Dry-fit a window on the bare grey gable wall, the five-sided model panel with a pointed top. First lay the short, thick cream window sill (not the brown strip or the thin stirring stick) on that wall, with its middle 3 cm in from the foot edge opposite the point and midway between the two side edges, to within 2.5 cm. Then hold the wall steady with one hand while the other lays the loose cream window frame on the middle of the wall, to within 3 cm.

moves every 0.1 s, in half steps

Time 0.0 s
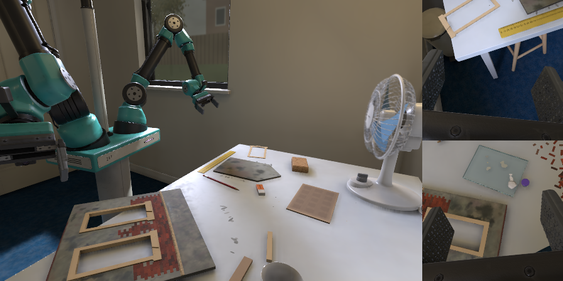C517 R423541330548559434423493437094 L498544559561554442422528443094

R500500500500500500460
R507502503500498502460
R517504508502492502460
R541512516503482506460
R569520530506468511466
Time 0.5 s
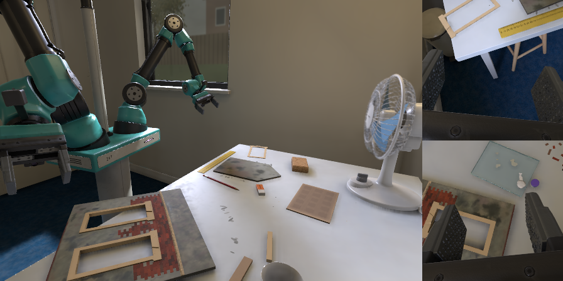C517 R429543333552561440430491430060 L498544559561554442422528443094

R593524539507454517500
R601526544505446521500
R604530545502442524500
R602528546500440526500
R599528544498440529500
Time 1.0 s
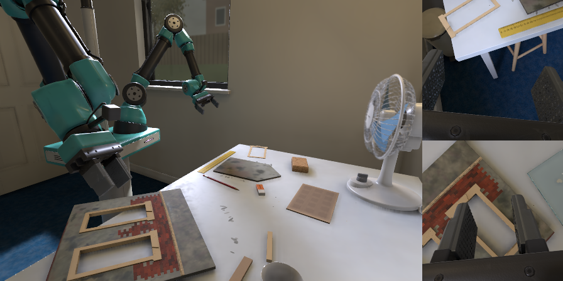C517 R453550343559574469471484406039 L498544559561554442422528443094

R599526544496438529500
R597526544494438531500
R594526545492438531500
R591528541491440532500
R590528537487440534500
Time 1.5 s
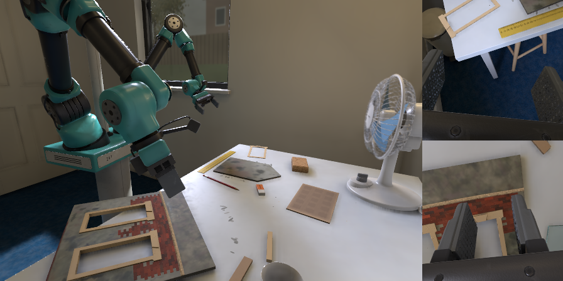C517 R482559356542591496539479410039 L498544559561554442422528443094

R588530536483444535500
R590530535481446537500
R592530533479448537500
R591530531477450536500
R593532531473454536500
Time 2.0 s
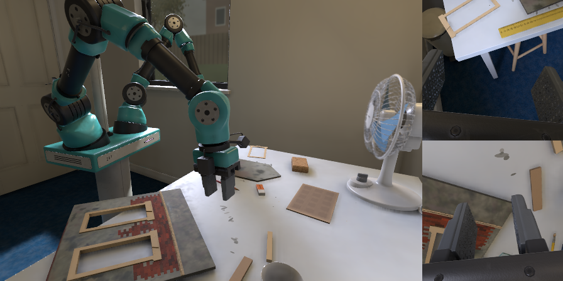C517 R507567365509599491583487446039 L498544559561554442422528443094

R595532530471458535500
R599534530470464531500
R601538528470472527500
R599544524471478522500
R591550517474486514500
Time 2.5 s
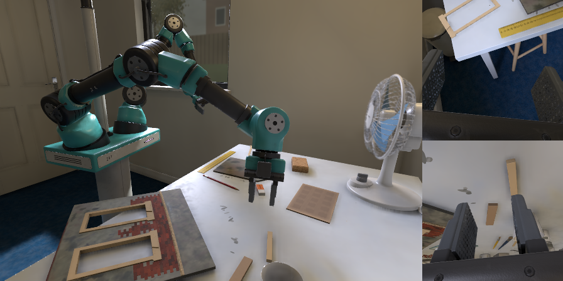C517 R533577372489593465596501473039 L498544559561554442422528443094

R566548509481494507500
R532538499
R509520493
R501510496
R500504500500500498500
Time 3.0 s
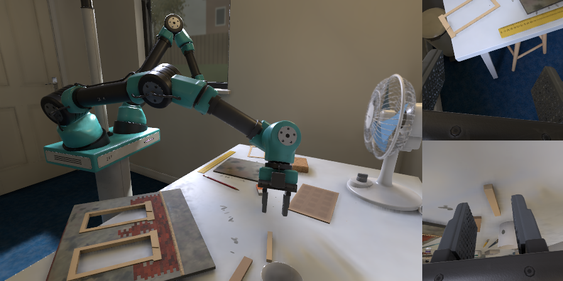C517 R540584372488590459597501474039 L498544559561554442422528443094

R500500500
hold
hold
R494506485
R485512466
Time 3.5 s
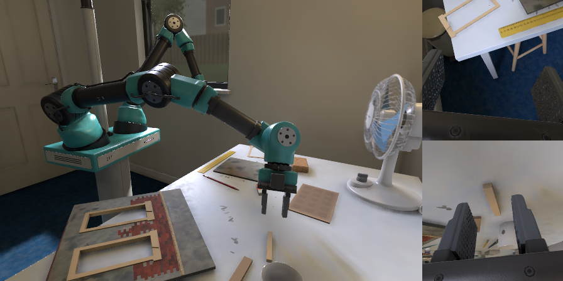C517 R539585370489590459597500474039 L498544559561554442422528443094

R477520443
R476526431500498500490
R481534436
R487532451
R491524469
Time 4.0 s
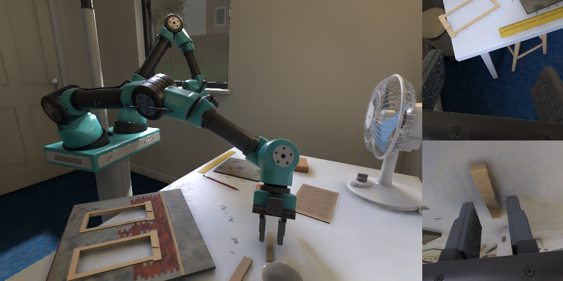C517 R533593355489591459597501475029 L498544559561554442422528443094

R495514482
R499506496
R500504500
hold
R500500500500500500470
hold
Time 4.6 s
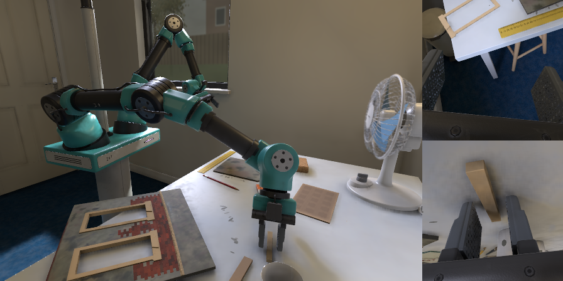C517 R533594353489590459597500475029 L498544559561554442422528443094

hold
hold
hold
hold
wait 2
R499482504
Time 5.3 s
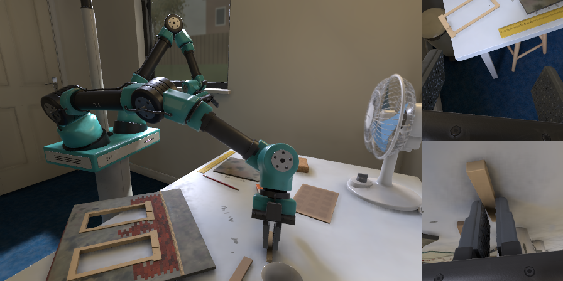C517 R533594353489590459597500475011 L498544559561554442422528443094

R498464512500496502500
R495452537507482505500
R493452562516466510500 L502500500500500500460
R491456578520454513500 L506502497499498504460
R488472587524446515500 L515506492499496508460
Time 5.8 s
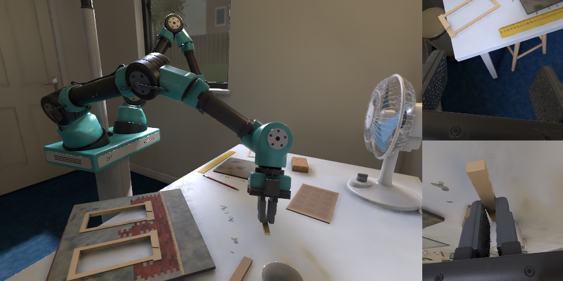C517 R532583365492593465600508498011 L498545558561555442422526443084

R489482589526442512500 L530514483497492519460
R490486586527440508500 L545520473496484529465
R490490586527438506500 L552524470495476535500
R490492584525438502500 L552522472496468539500
R492494584522438501500 L551522474498462539500
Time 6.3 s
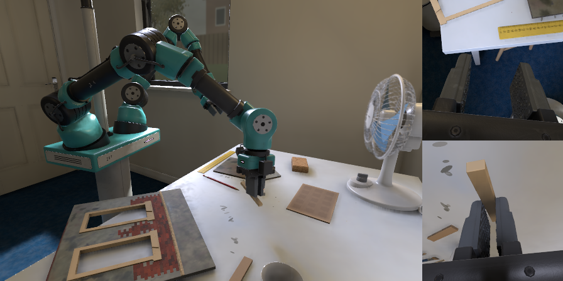C517 R529579389499599484584509554011 L510550552554568451430503429040

R492496580522438497500 L547522477499458536500
R492496582521438495500 L543522479501454534500
R492498580519438493500 L541518480501452532500
R494498582517436489500 L540518482501450532500
R492500580516438487500 L540518482500450530500
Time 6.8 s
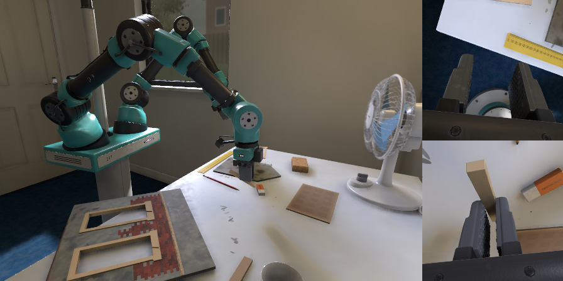C517 R527578411508600504539493592011 L522556546545585473469486406040

R492498582514438484500 L540518482500448528500
R492500584512438482500 L538518482502448528500
R492502584511440480500 L536518483503448524500
R492502584509440478500 L536518483505446519500
R490502586507440477500 L536518483506444515500
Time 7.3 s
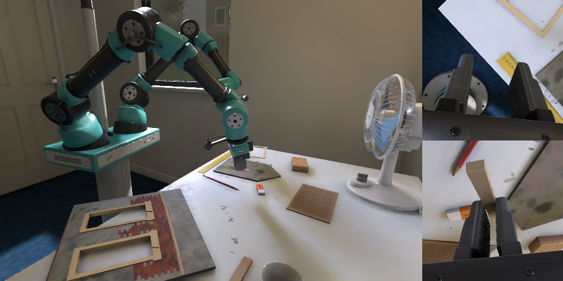C517 R525578431516597520487482597011 L531560542534594492516486402040

R489504591505442477500 L536518483508444511500
R489506591500444476500 L536518483509444509500
R490508595500442476500 L538520482511444506500
R488512599498444476500 L538522482512444502500
R489518601497446476500 L538524482514444498500
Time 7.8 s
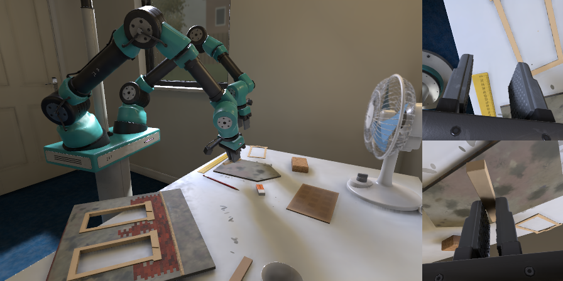C517 R523580457523592533435490575011 L542566537523596515565496424040

R487526601495452481500 L540526482514444496500
R486536595496458486500 L540530482514444496500
R490542572499474494500 L534536485513448494500
R494544543500488502500 L526540486513456494500
R497536521 L517536489510472497500
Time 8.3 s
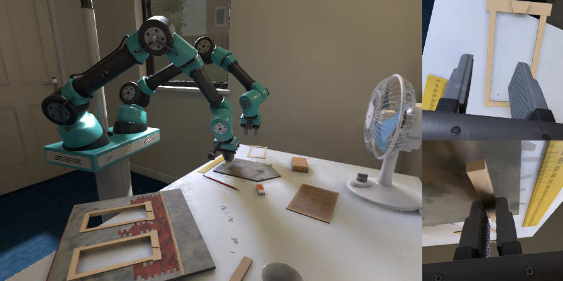C517 R520590481521590538412501547011 L552575532513592538595500469040

R499522506 L507526495
R500508500500500502500 L502510500500498500500
L500504502500500500500
hold
L500500500
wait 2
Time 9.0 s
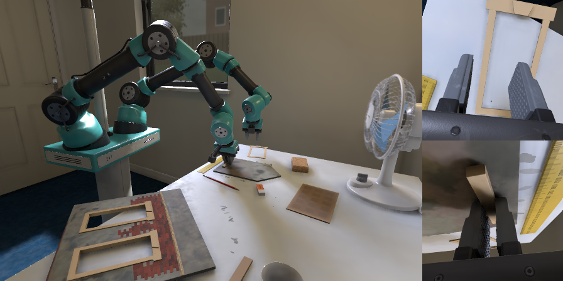C517 R519593482520590538411500546011 L553578532511591540596500474040

R500502500500500500514
hold
hold
hold
R500498500 L500504500
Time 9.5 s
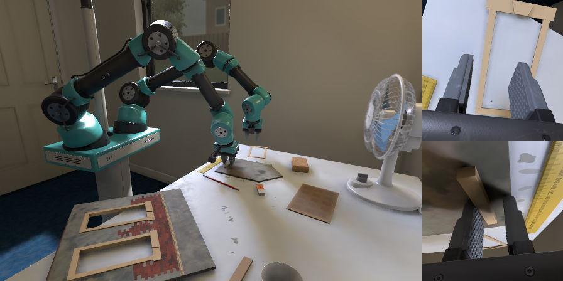C517 R519593482520590538411500546025 L553578532511591540596500474040

R497484496 L499520508
R495466493498500498500 L498540516500498500490
R491464483488498498500 L499558518
R488472473477494497475 L498568514500498500500
R488484473475494496500 L499554510
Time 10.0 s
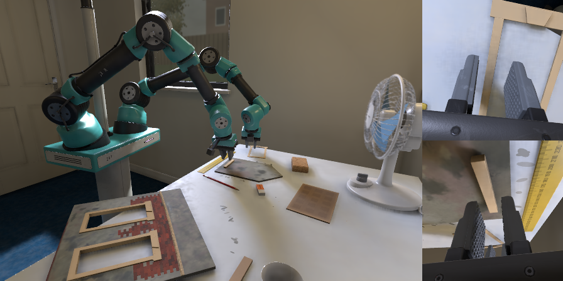C517 R517586477520594529410506543017 L553592536510591541597500475030

R491492477477496495500 L501530504500500500470
R491496479479496497500 L502512500
R491498483483496496500 L500504500
R494498485483496496500
R494498485483494496500
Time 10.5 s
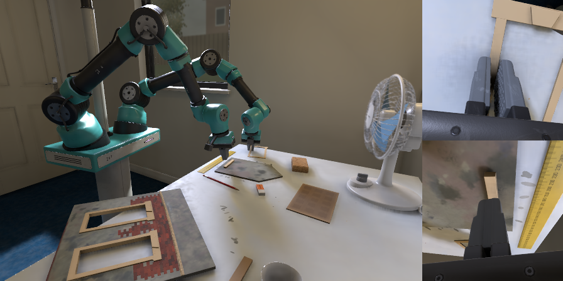C517 R515585473522597513409516538000 L553594536511591540597500475009

R493498481481494495500
R491500477477494493500
R488506471471492494500
R484510462461490494500
R484518458456488490500
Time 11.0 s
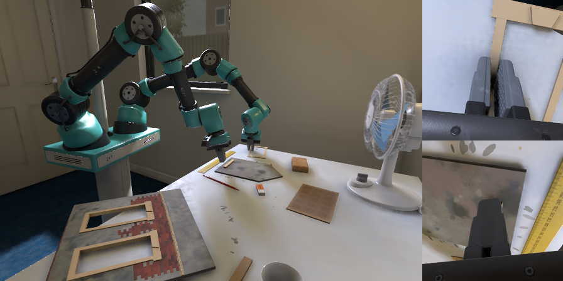C517 R511586465527595486408530524000 L553594536511591540597500475009

R487534464462490491500
R490540473473492494500
R496530488485496496500
R497518496
R500508498
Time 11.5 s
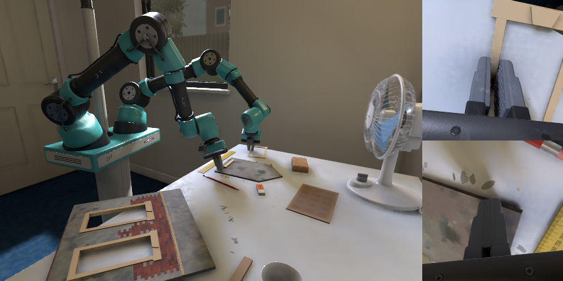C517 R509593460532590472408537514000 L553594536511591540597500475009

hold
hold
R500506500 L500484498500504500500
R500508498 L501466490500510500500
R500510498 L501452467500528500500
L500450445500548500500
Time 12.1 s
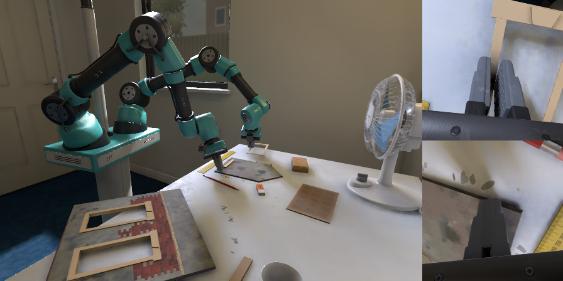C517 R509593460532591472408537514000 L553589534513591540595500469009

L500460429500560500500
L501474423500564500500
L501486423500566498500
L499492425500566498500
L499496425500568500500
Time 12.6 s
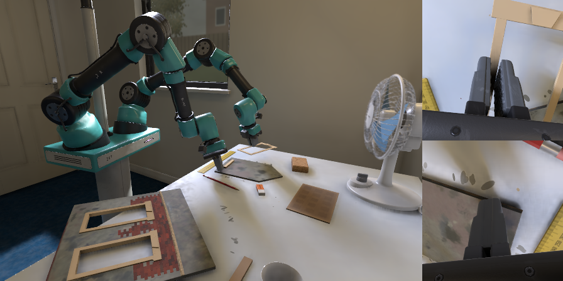C517 R509593460532591473408537514000 L553581513534591525557500418009

L501498425498568500500
L499502427498566500500
L497504426498566500500
L497506426498564498500
L497512424498564498500
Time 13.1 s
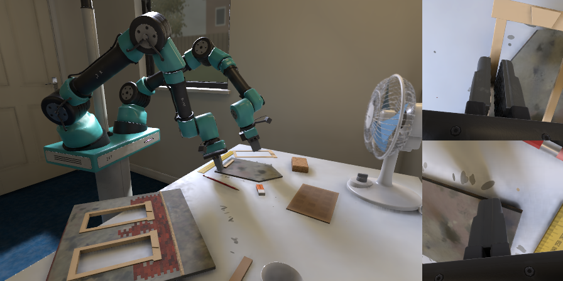C517 R509593460532591473408537514000 L552582492542591499498500400009

L497520422500562500500
L497528426500556500500
L498540442498540500500
L499544464498524500500
L499536482
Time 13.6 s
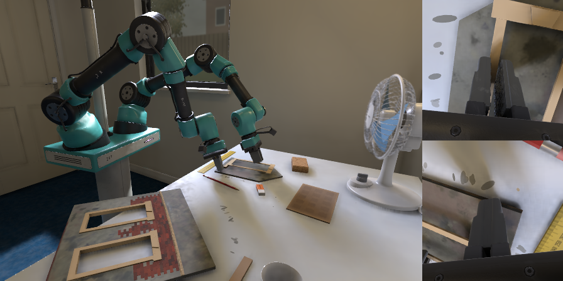C517 R509593460532591473408537514000 L551590475537591482455501410009

L499520494
L500508500500500500500
hold
hold
L500502500
L500500500500500500516
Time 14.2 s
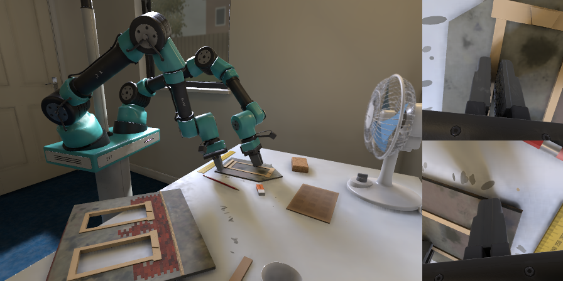C517 R509593460532591473408537514000 L551593474537591481454500411009

hold
hold
hold
L500496502
L500482502
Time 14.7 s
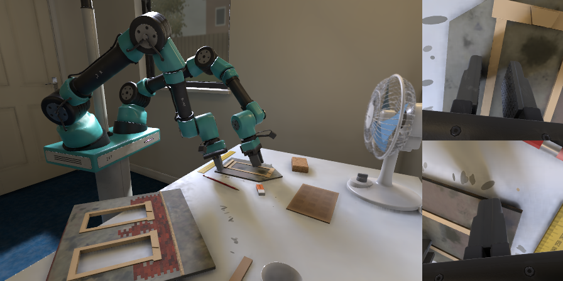C517 R509593460532591473408537514000 L551592475537591481454500411025

R500506498 L501462504500500500540
R498490498 L496434513500500500540
R493470495 L492414527500500500539
R477442483 L488410544
R457430470500500500540 L488424554
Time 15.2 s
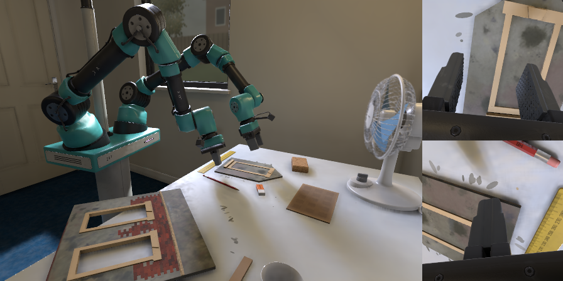C517 R507587458532591472408537514000 L550574480537591481454501411058

R437430457500500500540 L488446544
R426442448500500502540 L494472527
R423452443500500502540 L498488512
R425462446500500500540
R446474461500500500540
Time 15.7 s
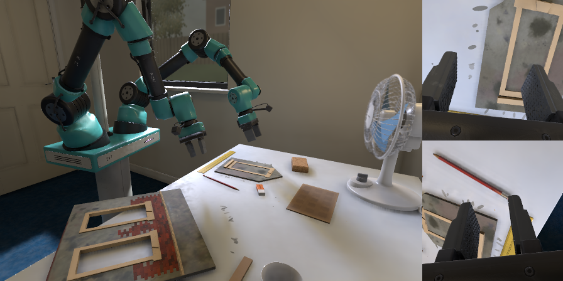C517 R486570444532591472408537514038 L548566487537591481454501411070

R469486478500500500536 L500500500
R486496490
hold
hold
hold
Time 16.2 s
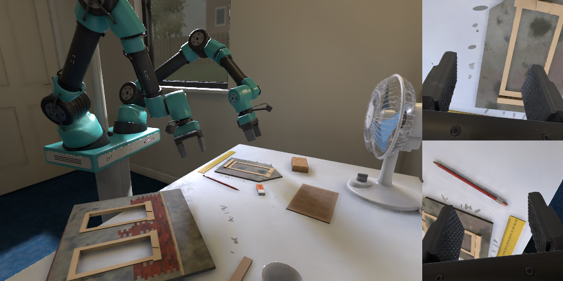C517 R484569442532591473408537514069 L548566487537591481454500411070

hold
hold
hold
hold
hold
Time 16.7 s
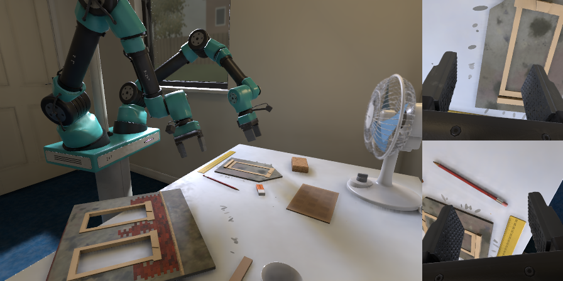C517 R484569442532591472408537514069 L548566487537591481454500411070

hold
hold
hold
hold
hold
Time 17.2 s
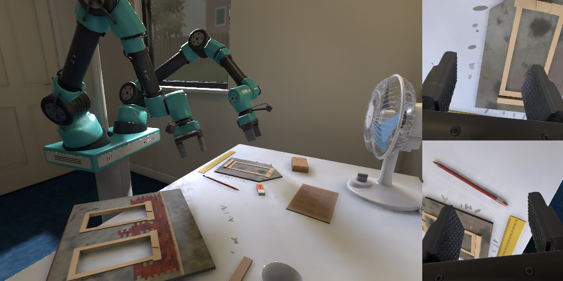C517 R484569442532591473408537514069 L548566487537591481454500411070

done
